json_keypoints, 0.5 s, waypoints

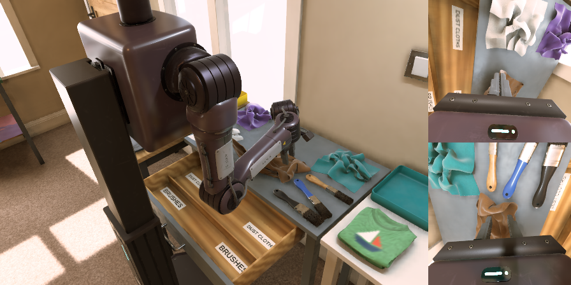R 437 -131 895, 18 0 -98, -97 -19 -18, 34. L 348 123 924, 33 -1 -94, 93 15 32, 2. Base. Camera -241 -683 1613, 45 67 -59, 78 -61 -10
{"right": {"points": [415.7, -130.3, 1012.6, 463.3, -125.4, 899.3, 411.5, -135.6, 889.8]}, "left": {"points": [308.5, 124.0, 1036.8, 358.2, 124.7, 927.0, 337.9, 121.4, 920.0]}, "base": [0.0, 0.0, 0.000]}

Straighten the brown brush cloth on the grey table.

{"right": {"points": [416.1, -112.9, 1010.0, 462.8, -104.6, 896.6, 412.5, -121.1, 887.4]}, "left": {"points": [302.3, 123.6, 1076.9, 364.4, 126.0, 973.6, 344.6, 120.3, 964.0]}, "base": [0.1, 0.0, 0.000]}
